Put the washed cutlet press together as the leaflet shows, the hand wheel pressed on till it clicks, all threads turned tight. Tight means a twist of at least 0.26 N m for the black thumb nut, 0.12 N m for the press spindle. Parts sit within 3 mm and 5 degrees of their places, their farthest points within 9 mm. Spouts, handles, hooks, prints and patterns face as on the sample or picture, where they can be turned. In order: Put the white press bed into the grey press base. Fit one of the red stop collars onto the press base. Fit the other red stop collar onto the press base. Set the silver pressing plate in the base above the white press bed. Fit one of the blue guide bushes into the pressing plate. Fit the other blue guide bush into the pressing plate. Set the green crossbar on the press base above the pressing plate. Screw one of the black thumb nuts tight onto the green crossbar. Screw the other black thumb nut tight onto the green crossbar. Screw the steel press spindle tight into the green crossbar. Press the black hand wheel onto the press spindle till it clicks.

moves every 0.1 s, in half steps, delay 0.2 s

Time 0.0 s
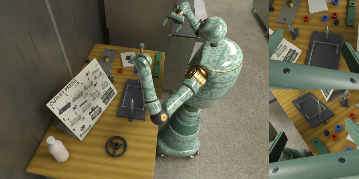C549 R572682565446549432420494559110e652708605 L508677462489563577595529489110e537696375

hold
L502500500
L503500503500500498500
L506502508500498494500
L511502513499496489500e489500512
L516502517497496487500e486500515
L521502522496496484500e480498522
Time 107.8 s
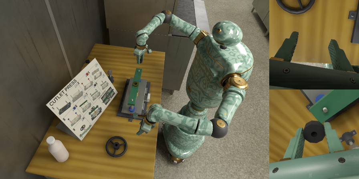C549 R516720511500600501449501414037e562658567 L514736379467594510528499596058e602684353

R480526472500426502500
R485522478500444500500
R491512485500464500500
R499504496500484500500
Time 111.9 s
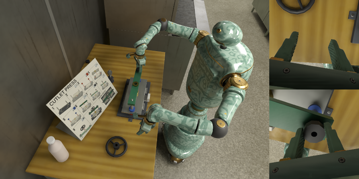C549 R515734504499600501474499596037e557671563 L514736379467594511528499596058e602684353

R500504500500610500500
R500504500500610500500
R500504500498612500500
R500504500500612500500
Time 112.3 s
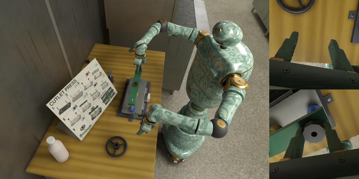C549 R515734504499600502551499586037e557674563 L514736379467594511528499596058e602684353

R500504500500610500500
R500504500498610500500
R500504500500610500500
R500504500500612500500
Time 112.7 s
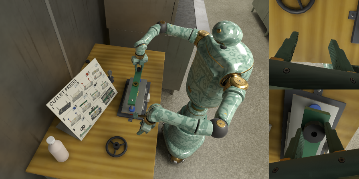C549 R515734504500600502595500531037e556677563 L514736379467594511528499596058e602684353

R500504500498608500500
R500504500500598500500
R500504500500584500500e500510500
R500504500498552500500
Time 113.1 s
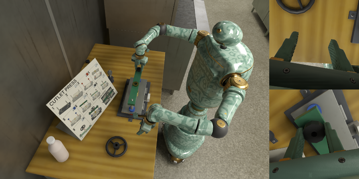C549 R515734504500600501584501445037e556681563 L514736379467594511528499596058e602684353

hold
R500504500500504500500
hold
hold
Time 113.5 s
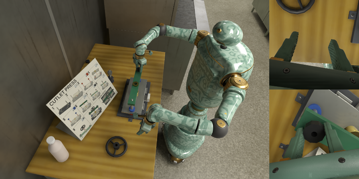C549 R515734504500600501556501417037e556682563 L514736379467594511528499596058e602684353

R500502500500500500511
R500500500500496500500
R500498500500468500500
R502496500498436500500
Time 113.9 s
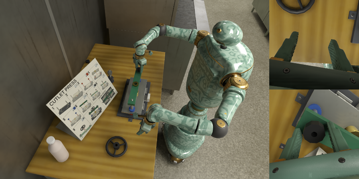C549 R515735504500600501556501417048e556682563 L514736379467594511528499596058e602684353

R502498500498414500500
R500498500500400502500
R500500500500396502500
R502498500500394500500
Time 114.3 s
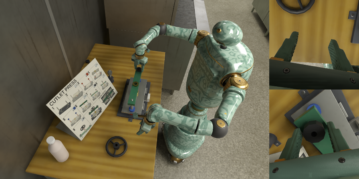C549 R515735504500600501588500453048e556680563 L514736379467594511528499596058e602684353

R502498500500396500500
R500498500500394500500
R500498500500394502500
R502500500500396502500
